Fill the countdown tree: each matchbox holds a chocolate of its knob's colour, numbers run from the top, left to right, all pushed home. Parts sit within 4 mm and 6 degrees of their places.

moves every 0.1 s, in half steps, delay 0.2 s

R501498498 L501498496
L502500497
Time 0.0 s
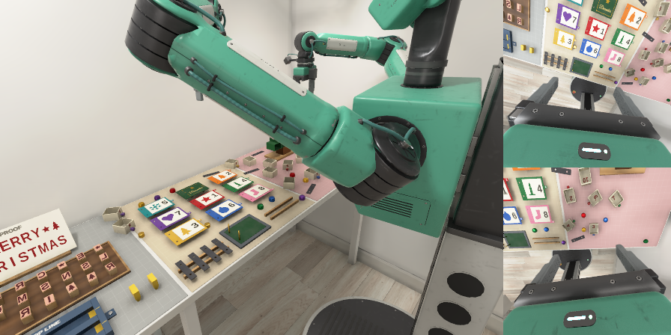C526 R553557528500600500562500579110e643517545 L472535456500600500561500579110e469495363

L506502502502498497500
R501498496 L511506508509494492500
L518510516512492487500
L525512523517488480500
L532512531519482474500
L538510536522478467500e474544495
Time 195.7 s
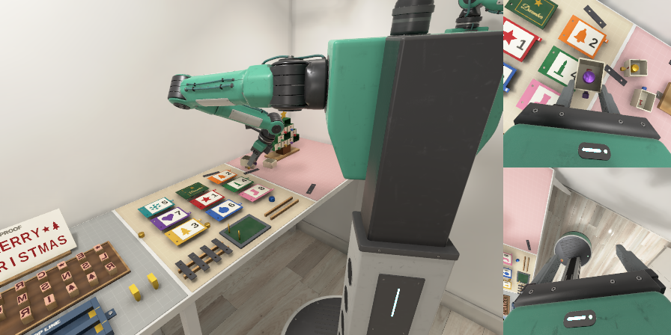C526 R681532500500600500598500479110e736492426 L500623528455587522545500590047e446536486

L585492567500514500500e569504571
L585494567500514500500e576502568
L586494568501512498500e577504561
L586494568501512498500e580508556
L585492570503514500500e579506551
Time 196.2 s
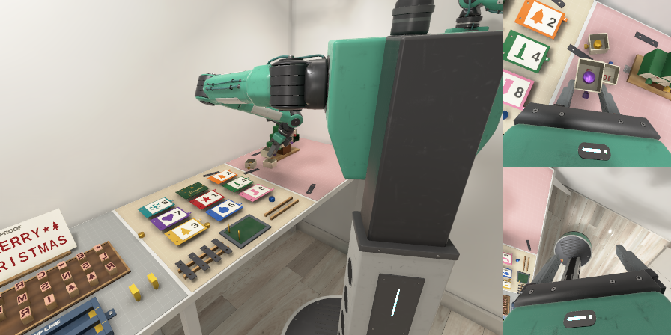C526 R681532500500600500598500479110e736492426 L524622547458587527555500583047e465538504

L585492567503514500500e580504546
L585492567500514500500
L585492567500514500500
L583492569501512498500
L571494569501512498500e581504528
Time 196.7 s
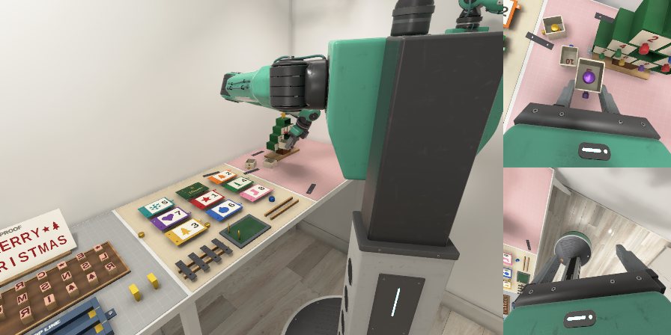C526 R682532500500600500598500479110e736492426 L548620567462587532565500576047e487540516

L552496568500512500500e567498520
L519496556503510500500
L490496537503506500500
L483496517
hold
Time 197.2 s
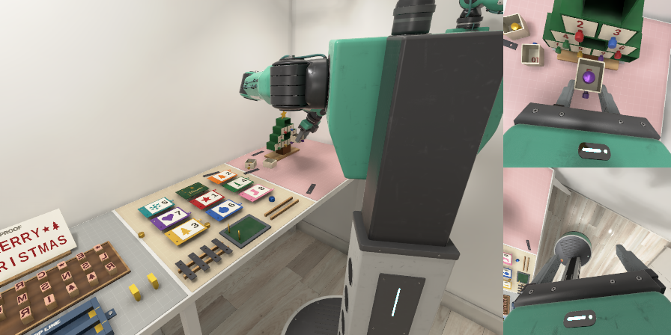C526 R682532500500600500598500479110e737492426 L559620582465586536572500570047e500540521

hold
hold
hold
L498500499
L492500504
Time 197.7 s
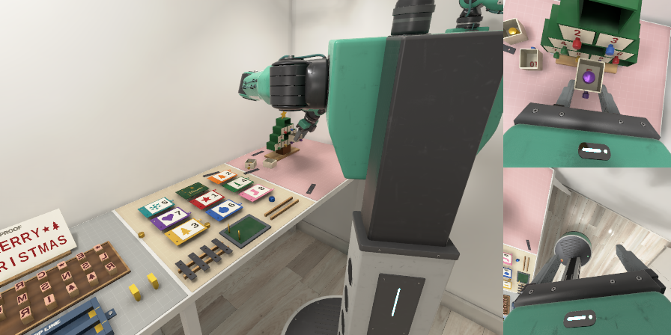C526 R682532500500600500598500479110e737492426 L558619583465586536572500570047e499540520

L482500514498500499500
L475500521
L473500523
L478498516
L488498506
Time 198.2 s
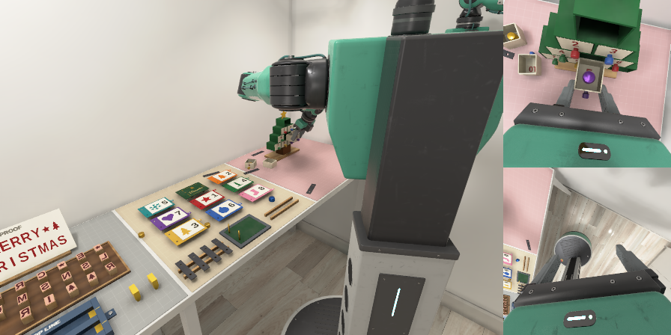C526 R682532500500600500598500479110e737492426 L553620588466587536572500570047e498540520

hold
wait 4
L497498498
hold
hold
hold
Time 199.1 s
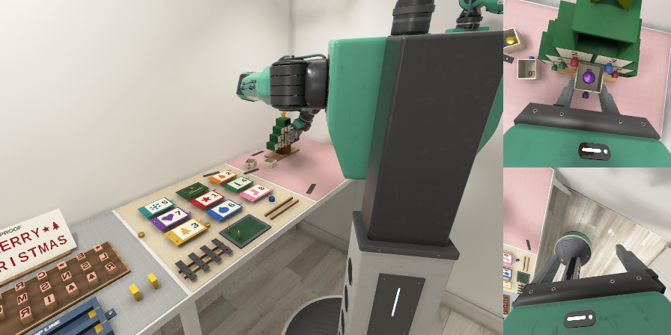C526 R682532500500600500598500479110e737492426 L552620589466587536572500570047e497540520

L486498512
L472500524
L472500524
L481498516500500500510
L491498506500500500508
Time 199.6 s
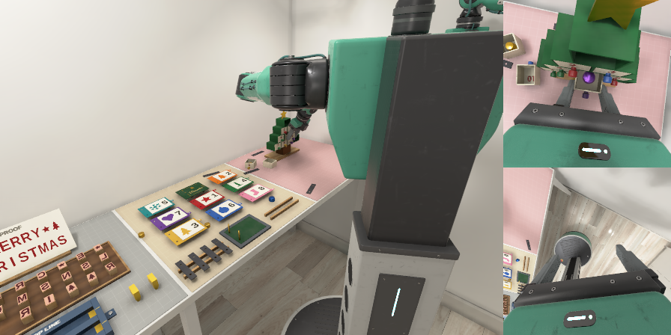C526 R682532500500600500598500479110e737492426 L548620592466587536572500570047e497541520

hold
hold
L502498494502500501500
L522502474508500509500e522500507
L542506456515500513500e531498508
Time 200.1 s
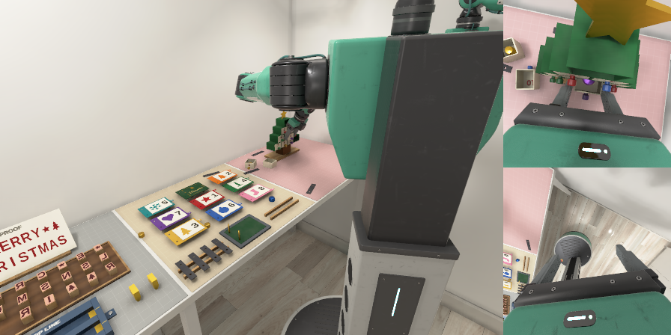C526 R682532500500600500598500479110e737492426 L547620594466587536572500570055e496541519

L533502465511500508500
L512498487505500504500
hold
L496500499500500500469
hold
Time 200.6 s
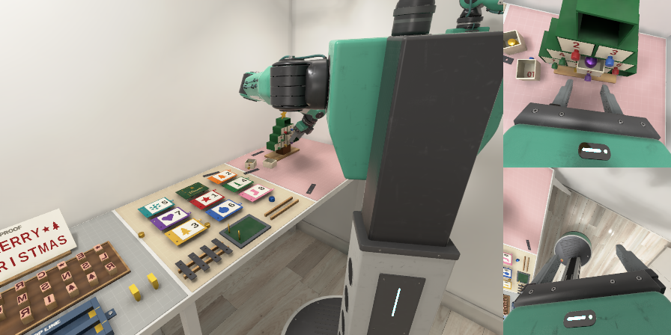C526 R682532500500600500598500479110e737492426 L553621588460581542572499570055e500540521

hold
hold
L497498500
L486498512
L475498521
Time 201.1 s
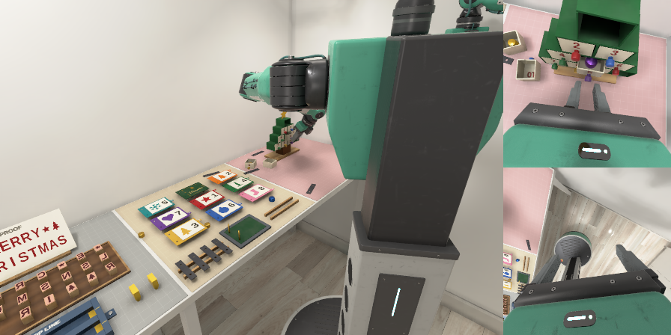C526 R682532500500600500598500479110e736492426 L553621588460581542572500570024e500540521

L472498521
L476498519
L481498519
L485498514
L491498506
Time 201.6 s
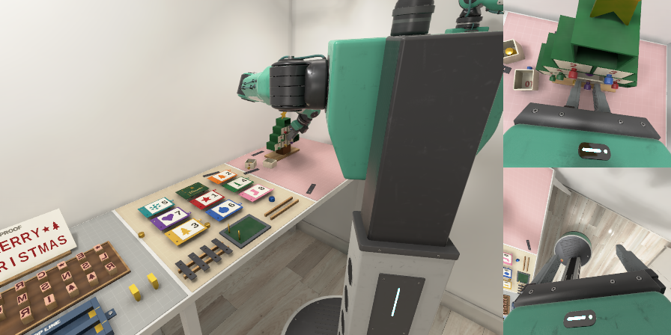C526 R682532500500600500598500479110e737492426 L547621593460581542572500570024e498541520

hold
hold
L508498489
L520500473
L527504450497498498500e504500501
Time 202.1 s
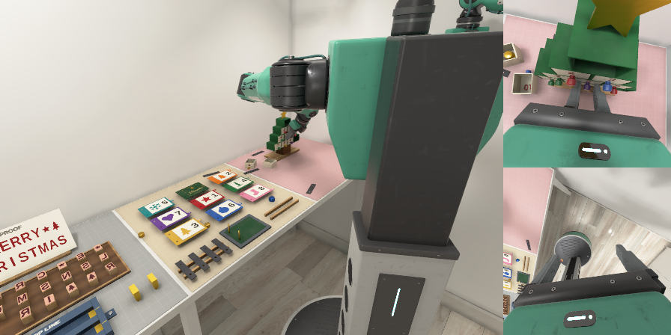C526 R682532500500600500598500479110e737492426 L546621594460581542572499570024e498541520

L520508433492498494540e488498496
L486518425486496485540e452506484
L451530424479492477539e420510471
L433534426476490475500e411514462
L430534426475492474500e407510454
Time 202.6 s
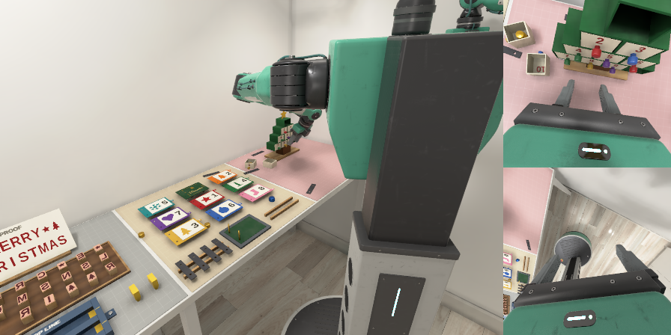C526 R682532500500600500598500479110e737492426 L546625577467589532569499572066e488541517

L429534428476492472500e411512449
L430532433476490472500e416512446
L424524462476490472500e431506452
L423518493479492475500
L442510512484494481500
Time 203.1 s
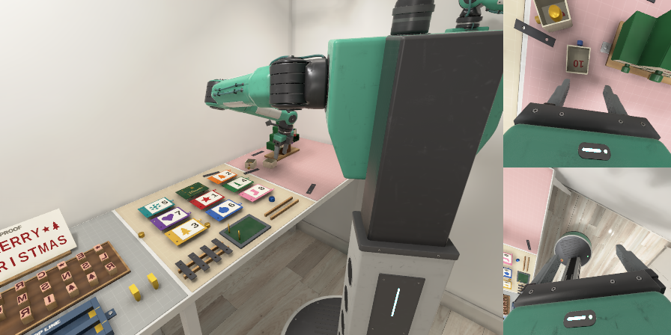C526 R681532500500600500598500479110e737492426 L529634561487599511564500577066e468544505

L467502518489496487500
L486498512495498494500
L496498502
hold
hold
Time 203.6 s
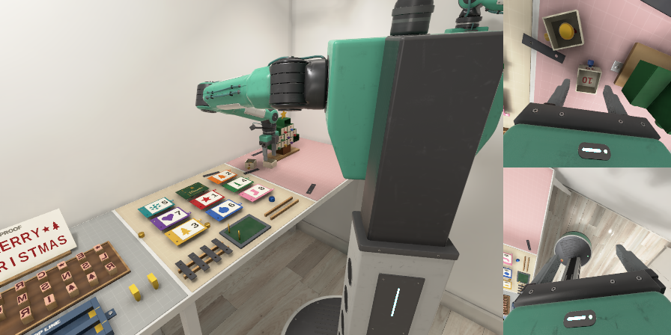C526 R681532500500600500598500479110e736492426 L518636564500600500560500580066e460544499

L501504498
L502512501502498501500
L502522501
L501526498500498500500
L500522497
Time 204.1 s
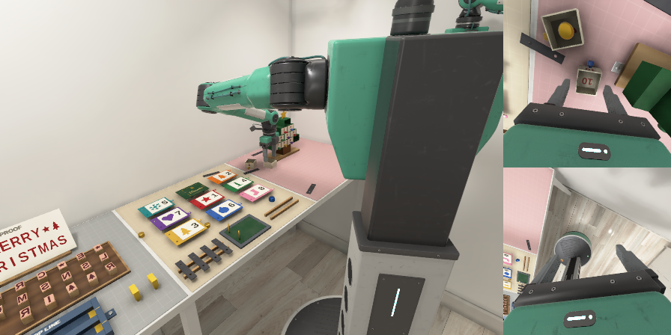C526 R681532500500600500598500479110e736492426 L518638564500600501560500580066e461545499

L500514497
hold
hold
L498498499500500500477
L498498499
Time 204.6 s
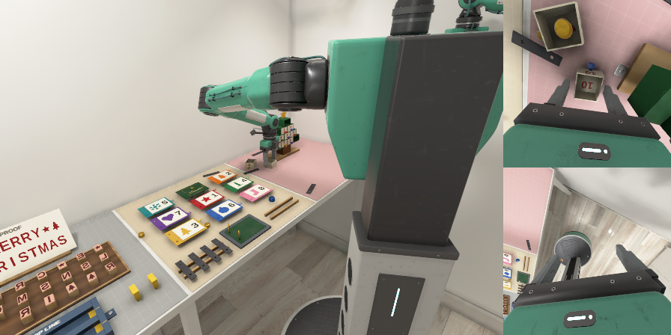C526 R681532500500600500598500479110e736492426 L518642564500600500559500581066e462548500

hold
hold
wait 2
L501480498
L501460498
L504444495e491472498
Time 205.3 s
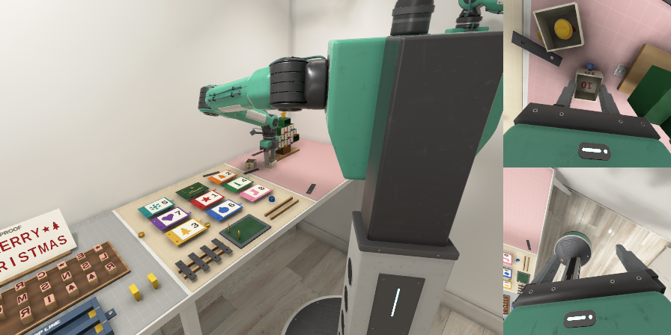C526 R681532500500600500598500479110e736492426 L518642564500600500559500581047e462547500

L504438491500502500500
L507454490500514500500
L511480488500526500500
L513494485500532500500
L516498482498536499500
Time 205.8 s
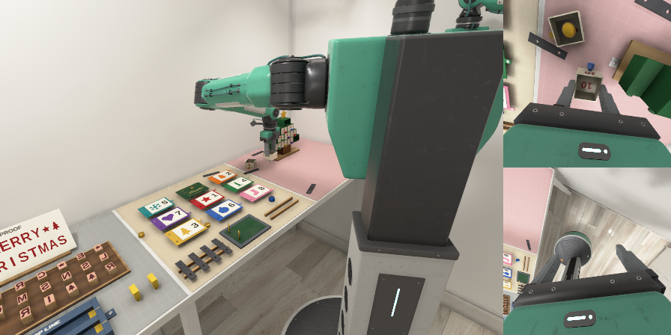C526 R681532500500600500598500479110e737492426 L519630563500600501563500578047e459542499

L517498480498538499500
L517498480500538500500
L519498481500538500500
L519500484500538500500e508496509
L521500485500538500500e510494510
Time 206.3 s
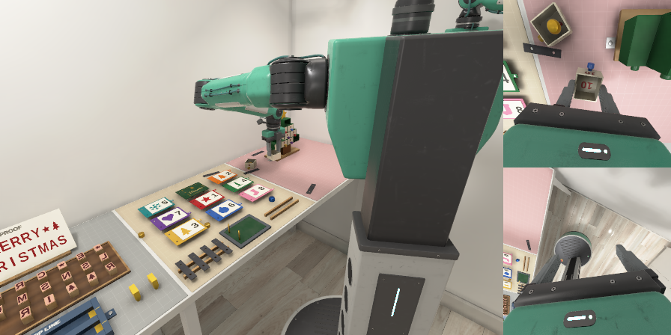C526 R681532500500600500598500479110e737492426 L524629559500600500585500552047e459542499

L521498485500538500500
L521498488500540500500
L523500489500540500500
L524498491500538500500
L523498492500538500500
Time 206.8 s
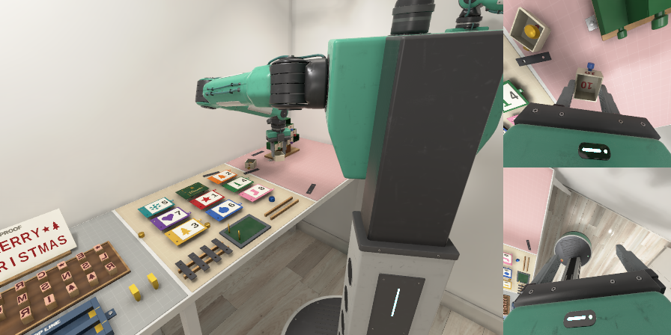C526 R681532500500600500598500479110e737492426 L530630555500600500599500514047e461541501

L522500494500538500500
L524500495500538500500
L524500495500538500500e520496517
L524498495500538500500
L524498495500538500500
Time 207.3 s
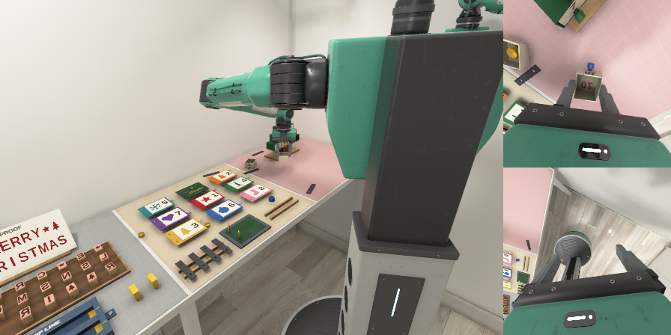C526 R681532500500600500598500479110e736492426 L536630553500600500597500478047e465541504

L524498495500538500500
L524500495500538500500
L524500495500538500500
L524500495500538500500
L524500495500538500500
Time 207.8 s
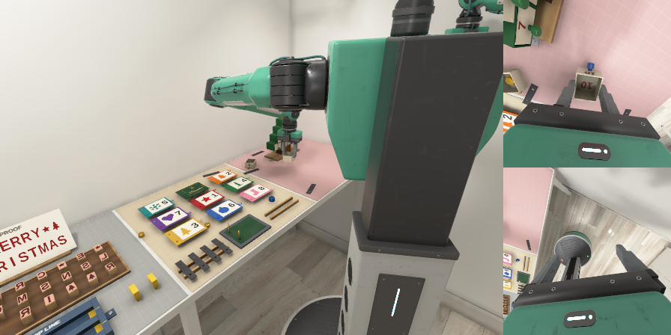C526 R681532500500600500598500479110e736492426 L543630552500600500583500444047e469542507

L524500495500538500500
L524500495500538500500e522496514
L522500497500538500500
L522498497500538500500
L524500495500538500500
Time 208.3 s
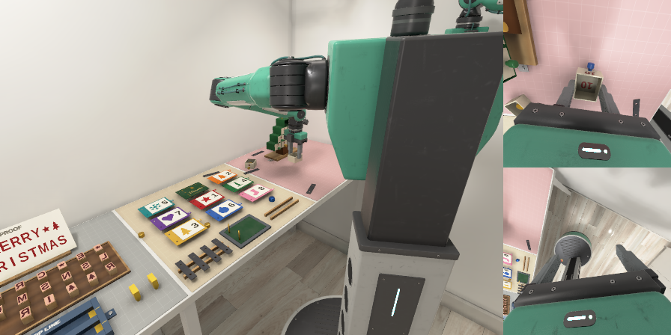C526 R681532500500600500598500479110e737492426 L550631552500600500557500418047e474541510

L524500495500538500500
L524500495500538500500
L522500494500538500500
L522500494498538499500
L524500495498538499500e523496512
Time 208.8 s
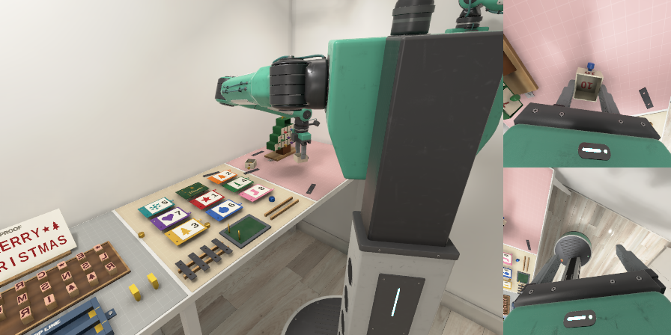C526 R682532500500600500598500479110e736492426 L556631551500600500524500403047e478542512

L524498495501538498500
L524498495501538498500
L524500495500538500500
L522500497500538500500
L522500497500538500500
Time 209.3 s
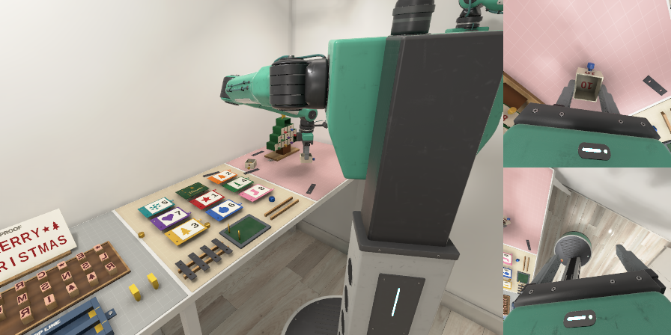C526 R682532500500600500598500479110e737492426 L563631550500600500487500401047e484542515

L524500495500538500500
L524500495500538500500
L524500495501538498500e525496511
L522498494501538498500
L524498495500538500500
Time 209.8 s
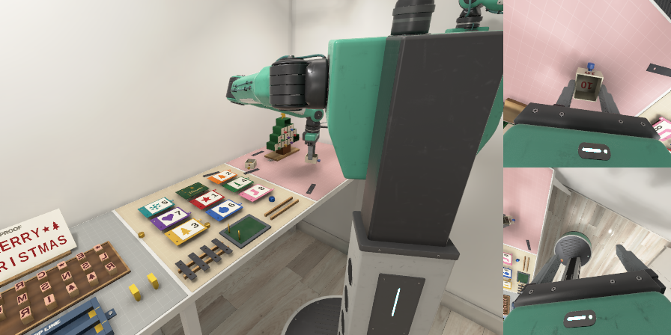C526 R682532500500600500598500479110e737492426 L570632549500600500453500412047e489542517

L524498495500538500500
L522500497500538500500
L522500497500538500500
L522500494500538500500
L522498494501538498500
